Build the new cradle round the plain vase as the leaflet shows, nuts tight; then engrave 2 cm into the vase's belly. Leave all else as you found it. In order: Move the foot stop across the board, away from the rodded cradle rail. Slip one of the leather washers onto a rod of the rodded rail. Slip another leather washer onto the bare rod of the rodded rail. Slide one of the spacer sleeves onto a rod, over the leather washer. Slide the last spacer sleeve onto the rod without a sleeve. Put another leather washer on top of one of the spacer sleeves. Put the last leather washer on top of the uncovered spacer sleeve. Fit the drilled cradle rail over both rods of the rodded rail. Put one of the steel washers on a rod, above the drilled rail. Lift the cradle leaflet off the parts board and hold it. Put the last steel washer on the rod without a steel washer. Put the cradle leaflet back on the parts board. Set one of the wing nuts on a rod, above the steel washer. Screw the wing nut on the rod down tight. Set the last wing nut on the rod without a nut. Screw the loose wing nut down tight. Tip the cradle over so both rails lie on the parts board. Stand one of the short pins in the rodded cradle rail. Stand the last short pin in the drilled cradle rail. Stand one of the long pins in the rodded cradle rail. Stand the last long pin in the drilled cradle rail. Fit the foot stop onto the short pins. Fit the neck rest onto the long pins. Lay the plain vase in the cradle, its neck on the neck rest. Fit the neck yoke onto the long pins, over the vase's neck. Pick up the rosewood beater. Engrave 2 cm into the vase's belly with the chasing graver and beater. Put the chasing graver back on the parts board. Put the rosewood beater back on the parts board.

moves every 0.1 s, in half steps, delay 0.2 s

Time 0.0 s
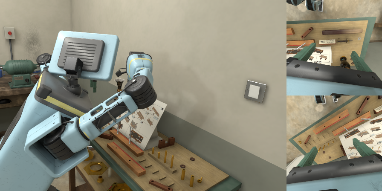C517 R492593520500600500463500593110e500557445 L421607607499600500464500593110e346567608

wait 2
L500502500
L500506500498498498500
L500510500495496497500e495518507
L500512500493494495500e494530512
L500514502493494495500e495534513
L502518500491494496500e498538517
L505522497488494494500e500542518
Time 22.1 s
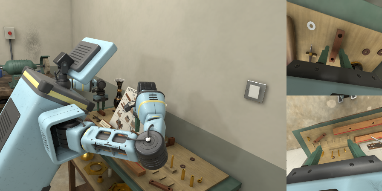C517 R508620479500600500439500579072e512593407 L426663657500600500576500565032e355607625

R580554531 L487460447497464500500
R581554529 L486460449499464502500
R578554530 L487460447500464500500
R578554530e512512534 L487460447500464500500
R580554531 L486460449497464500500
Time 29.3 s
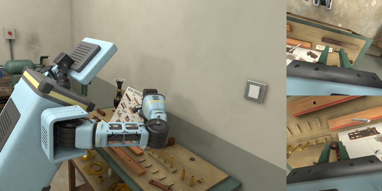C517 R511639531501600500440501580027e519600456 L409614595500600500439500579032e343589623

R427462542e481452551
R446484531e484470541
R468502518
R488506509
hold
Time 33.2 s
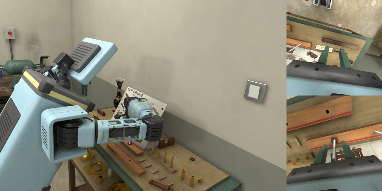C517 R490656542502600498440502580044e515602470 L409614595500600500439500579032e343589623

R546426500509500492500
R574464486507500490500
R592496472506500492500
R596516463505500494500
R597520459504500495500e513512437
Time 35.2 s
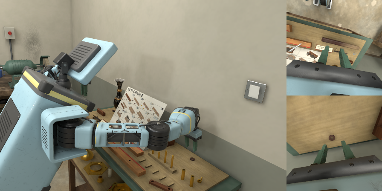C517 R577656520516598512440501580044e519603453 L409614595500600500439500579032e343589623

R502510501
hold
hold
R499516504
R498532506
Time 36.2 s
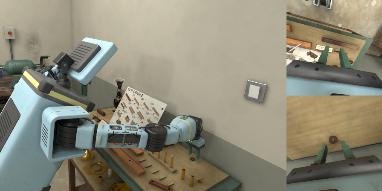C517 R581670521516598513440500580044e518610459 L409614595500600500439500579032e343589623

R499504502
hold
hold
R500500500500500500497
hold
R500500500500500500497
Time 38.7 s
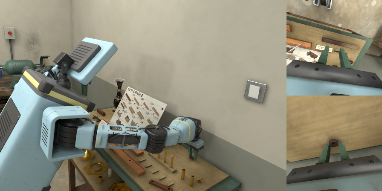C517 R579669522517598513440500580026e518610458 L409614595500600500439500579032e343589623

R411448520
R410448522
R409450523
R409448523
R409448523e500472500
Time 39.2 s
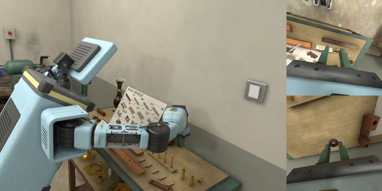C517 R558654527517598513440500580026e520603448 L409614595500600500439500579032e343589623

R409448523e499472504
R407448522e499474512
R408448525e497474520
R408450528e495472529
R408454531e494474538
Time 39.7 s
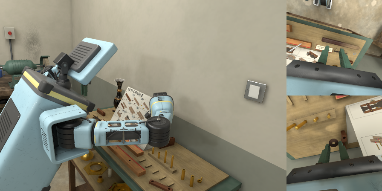C517 R534640532518598513440500580026e520596448 L409614595500600500439500579032e343589623

R409462536e491476544
R409466543
R410474552
R412482556
R416490564
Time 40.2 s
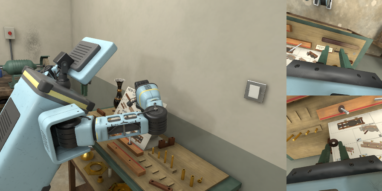C517 R509629542517598513440500580026e518589459 L409614595500600500439500579032e343589623

R418494568e465486582
R419498569e459486582
R419500569e455486579
R420500567
R426500564
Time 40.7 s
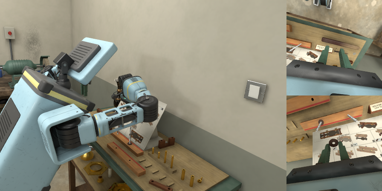C517 R486627560517598512440500580026e509586480 L409614595500600500439500579032e343589623

R446512547
R468522528
R489516511
hold
R500500500
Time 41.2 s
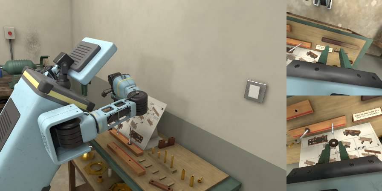C517 R471630572517598512440501580026e498586497 L409614595500600500439500579032e343589623

hold
R500504500
R498518496
R496532495
R496538495
R495536496
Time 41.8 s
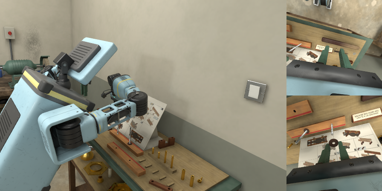C517 R471632572517598513440500580026e498587497 L409614595500600500439500579032e343589623

R495528496
R498522499
R500522500
R500526500e504506495
R500536500
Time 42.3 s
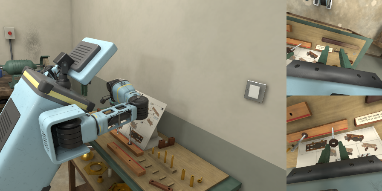C517 R470640571517598513440500580026e499592497 L409614595500600500439500579032e343589623

R500544500
R500550500
R500548500
R500548500
R500544500
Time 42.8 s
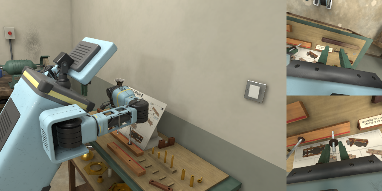C517 R470650571517598513440500580026e500596497 L409614595500600500439500579032e343589623

R500534500
R500524500
R500512500
R500504500
hold
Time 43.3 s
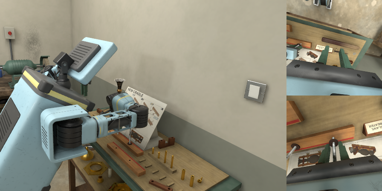C517 R470661571517598513440500580026e500603497 L409614595500600500439500579032e343589623

hold
R500502500500500500513
hold
hold
hold
hold
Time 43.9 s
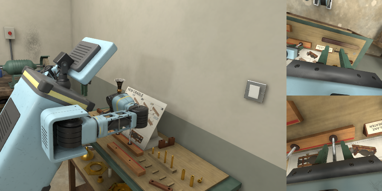C517 R470661571517598513440500580039e500603497 L409614595500600500439500579032e343589623

hold
R500476500500500500497e502480497
R500446500e504462495
R500416500
R501402498500500500500
R515396491
R530404478
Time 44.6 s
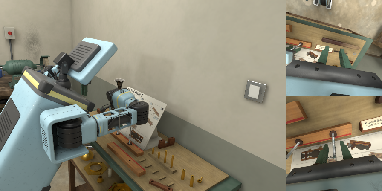C517 R470651571517598513440500580036e500596496 L409614595500600500439500579032e343589623

R547426458e529460452 Le500500500
R559450440499500502500e541474433
R566480427498500503500e548494421
R568504421496500505500
R568518421495500506500
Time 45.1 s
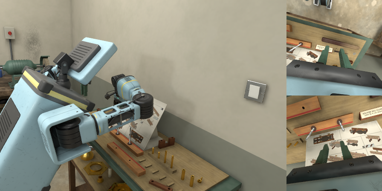C517 R480629562517598513440500580036e506585487 L409614595500600500439500579032e343589623

R568522418495500506500
R568520418495500504500
R566520417495500504500e525516408
R565520419495500506500e518514411
R567520420495502506500e513516411
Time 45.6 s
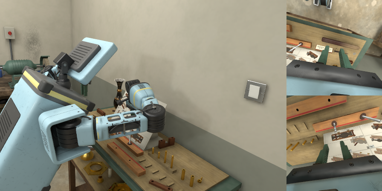C517 R498632541512599510439499580036e517591463 L409614595500600500439500579032e343589623

R568520418496502505500e506514416
R568520418495500504500e502514416
R568520418496500505500e497512422
R567520420496500505500
R565522419496500505500
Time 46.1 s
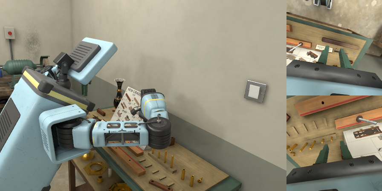C517 R516637519507600506440499580036e520595439 L409614595500600500439500579032e343589623

R568520418495500504500
R569520420495500504500
R568522421496500505500
R571524424496500505500e485504453
R575526429
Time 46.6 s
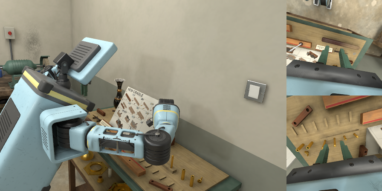C517 R535643497503600503440499580036e517598420 L409614595500600500439500579032e343589623

R576530434
R572534442
R549538462
R523538483
R506524495
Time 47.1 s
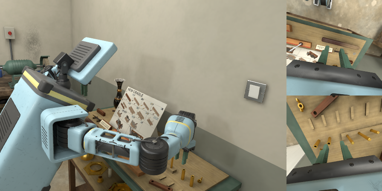C517 R555651478500600501440499580036e514601411 L409614595500600500439500579032e343589623

R501508498
hold
hold
R500516503497502500497
R500532503
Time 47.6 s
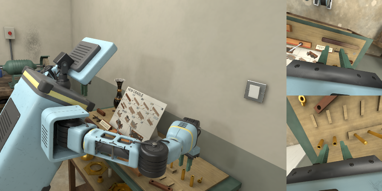C517 R558656476500600501440499580036e514603411 L409614595500600500439500579032e343589623

R500536503
R502530501
R500526500
R500522500
hold
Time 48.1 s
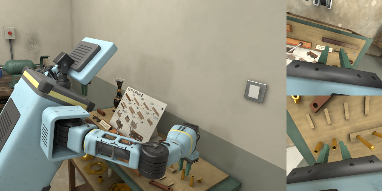C517 R558663476500600500440500580033e514605412 L409614595500600500439500579032e343589623

R500504500
hold
hold
R500500500500500500467
hold
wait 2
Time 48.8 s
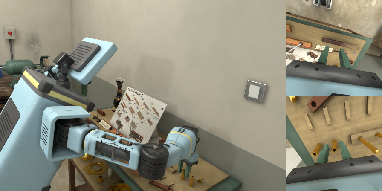C517 R558666476500600500440500580032e514606412 L409614595500600500439500579032e343589623

hold
hold
R498472503e502486501
R495444506e503472502
R486420515
R475408523
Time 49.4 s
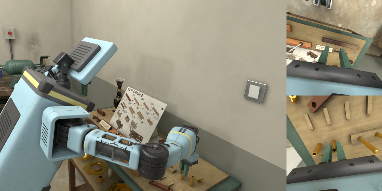C517 R558664476500600500440500580015e514605412 L409614595500600500439500579032e343589623

R462406536
R452418546499500502500
R442432559
R436444564
R429456566e510478540
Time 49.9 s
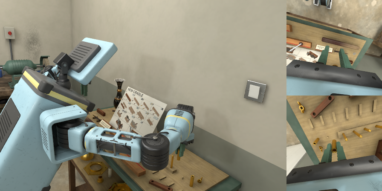C517 R550641484500600500440500580015e516598415 L409614595500600500439500579032e344589623

R426464570e511476551
R424468573e510480556
R424468573e508482562
R427466572e504476566
R427472572
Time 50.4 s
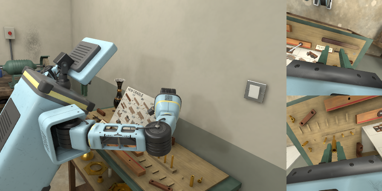C517 R531629502500600499440501580015e518592428 L409614595500600500439500579032e343589623

R426480574
R424484576
R425494578
R426500580e487488583
R427506578e482490582
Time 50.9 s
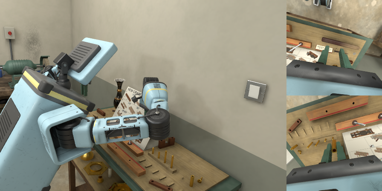C517 R508622524500600499440501580015e518587453 L409614595500600500439500579032e344589623

R431510573e480494575
R451518553
R471524531
R489518511
R498506503
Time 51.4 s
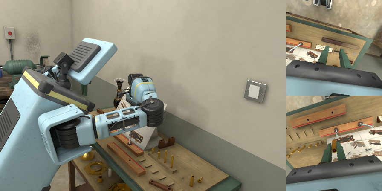C517 R492624541500600499440501580015e514585469 L409614595500600500439500579032e344589623

hold
hold
R496516495
R493530492501500498500
R495532494
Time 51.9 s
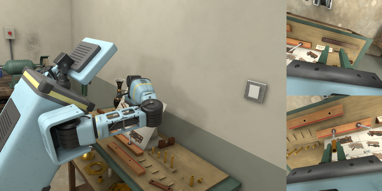C517 R490627543500600500440500580015e514586470 L409614595500600500439500579032e344589623

R495524496
R498520499
R500522500
R500532500
R500542500
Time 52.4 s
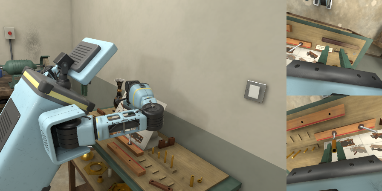C517 R489634542501600500440500580015e515590469 L409614595500600500439500579032e343589623

R500546500e502518497
R500548500
R500550500
R500552500
R500548500
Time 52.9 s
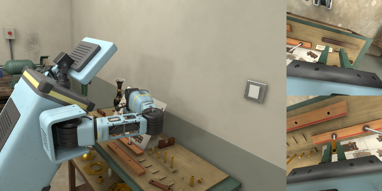C517 R489646542501600500440500580015e516595469 L409614595500600500439500579032e343589623

R500546500
R500536500
R501524498
R500512500
hold
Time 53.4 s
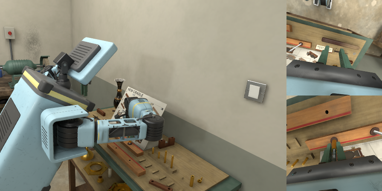C517 R489658542501600500440500580015e516602469 L409614595500600500439500579032e343589623

hold
hold
R500500500500500500513
hold
hold
hold
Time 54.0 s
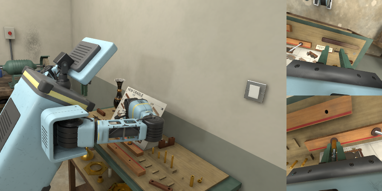C517 R489659542501600500440500580022e516603469 L409614595500600500439500579032e343589623

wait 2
R500474500500500500504
R500446500e501466498
R500418500e500454500
R504406495e498450499
R521410479e503454480
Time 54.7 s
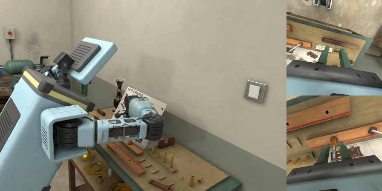C517 R489653542501600500440500580032e516600468 L409614595500600500439500579032e343589623

R543426457e510464455
R558448441e515480431
R568464431e515488421
R572478426
R573488425
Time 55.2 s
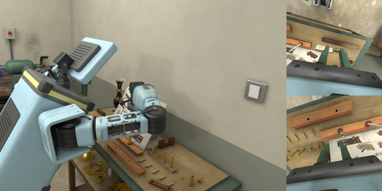C517 R497632534501600500440500580032e518590459 L409614595500600500439500579032e343589623

R573500425
R574508426
R574518426e497512422
R572526426e493514427
R570530428e492518435
